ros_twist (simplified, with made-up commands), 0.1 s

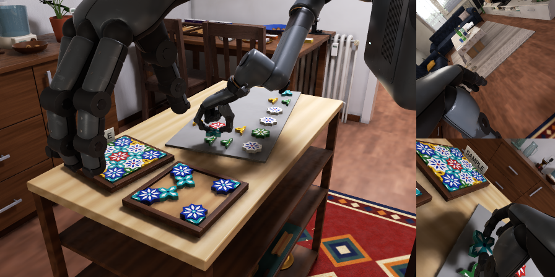R 467 -249 834, 1 0 -100, 97 -24 1, 15, tips 17 24 108, 26 67 110, 6 45 64, -13 42 57. L 429 443 1162, 0 1 -100, -49 -87 0, 96, tips 17 13 122, 29 -106 123, 6 -107 125, -18 -107 121. Base. Camera 315 716 1285, 16 -89 -44, -99 -17 -1

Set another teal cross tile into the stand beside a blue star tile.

right_twist: {linear: {x: -0.004, y: 0.272, z: 0.000}, angular: {x: -0.01, y: 0.00, z: 0.46}}
right_gripper: {position: 0.000}
right_thumb: {thumb_x: 0.000, thumb_y: 0.000, thumb_z: 0.000}
right_index: {index_x: 0.000, index_y: 0.000, index_z: 0.000}
right_middle: {middle_x: 0.000, middle_y: 0.000, middle_z: 0.000}
right_ring: {ring_x: 0.000, ring_y: 0.000, ring_z: 0.000}
left_twist: {linear: {x: 0.000, y: 0.000, z: 0.000}, angular: {x: 0.00, y: 0.00, z: 0.00}}
left_gripper: {position: 0.096}
left_thumb: {thumb_x: 0.000, thumb_y: 0.000, thumb_z: 0.000}
left_index: {index_x: 0.000, index_y: 0.000, index_z: 0.000}
left_middle: {middle_x: 0.000, middle_y: 0.000, middle_z: 0.000}
left_ring: {ring_x: 0.000, ring_y: 0.000, ring_z: 0.000}
cmd_vel: {linear: {x: 0.000, y: 0.000}, angular: {z: 0.00}}
